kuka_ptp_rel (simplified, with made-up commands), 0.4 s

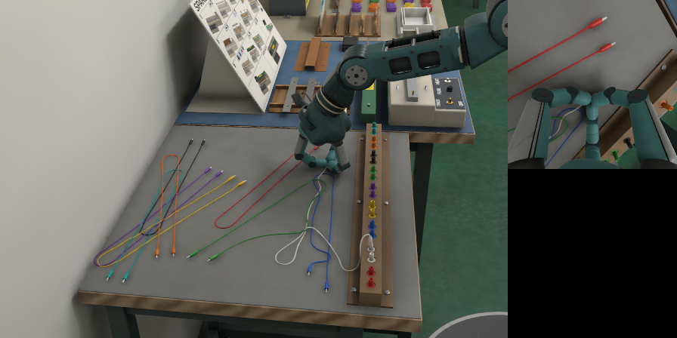R joints 6 10 65 -1 -39 162, 465 -78 2, -8 -22 -97, -99 -13 11, 2, tips 0 -11 136, 6 4 135, -8 4 137. Torso joints 833. Base. Camera 411 978 677, 16 -83 -54, -99 -16 -6

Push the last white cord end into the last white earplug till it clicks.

PTP_REL {A1 0.09, A2 -0.17, A3 0.32, A4 0.12, A5 -0.10, A6 -0.15}
GRIP(0.0)
SET_thumb({thumb_x 0.0, thumb_y 6.4, thumb_z -2.9})
SET_index({index_x -2.9, index_y -1.5, index_z -5.1})
SET_middle({middle_x 6.7, middle_y -4.8, middle_z -5.4})
